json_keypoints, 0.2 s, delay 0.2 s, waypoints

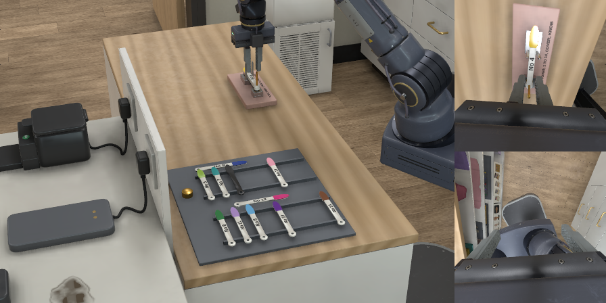R 251 -170 281, 0 0 -100, -31 -95 0, 110. L 564 207 91, 0 0 -100, -54 -84 0, 18. Base. Camera -666 1672 1000, 57 -63 -53, -75 -66 -2
{"right": {"points": [251.8, -170.3, 400.8, 271.3, -107.9, 281.0, 231.5, -231.7, 280.7]}, "left": {"points": [564.0, 207.2, 211.2, 553.3, 191.0, 91.2, 574.0, 223.1, 91.1]}, "base": [0.0, 0.0, 0.000]}

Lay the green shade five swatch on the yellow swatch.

{"right": {"points": [251.9, -169.9, 400.8, 271.0, -107.5, 281.0, 232.3, -231.6, 280.7]}, "left": {"points": [528.6, 273.9, 242.3, 517.9, 257.0, 122.5, 538.6, 289.1, 122.2]}, "base": [0.1, 0.3, -0.001]}
